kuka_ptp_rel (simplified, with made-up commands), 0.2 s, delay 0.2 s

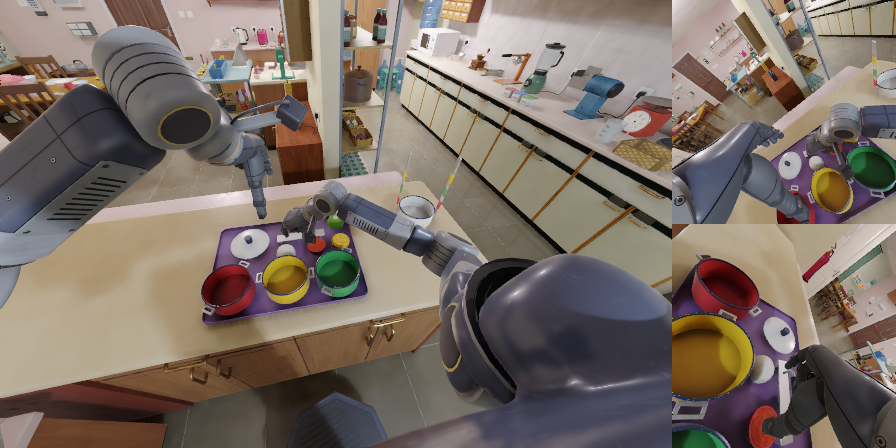R joints 42 56 -75 84 55 -61 -16, 575 -136 117, 11 -10 -99, 68 73 0, 54, tips 15 0 124, 15 94 125, 6 44 75, -10 40 66, -21 39 59. L joints 9 101 -62 93 67 -97 61, 465 -63 417, 3 -7 -100, -95 32 -5, 96, tips 15 12 123, 21 -106 124, 4 -106 125, -13 -107 122, -28 -104 102. Torso joints 815. Base. Camera 106 -37 680, 61 -30 -73, -44 -90 0

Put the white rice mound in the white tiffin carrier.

R: PTP_REL {A1 -4.14, A2 0.16, A3 0.39, A4 -4.73, A5 0.70, A6 2.33, A7 -2.67}
L: PTP_REL {A1 -0.05, A2 0.04, A3 0.00, A4 0.04, A5 0.00, A6 -0.05, A7 0.08}
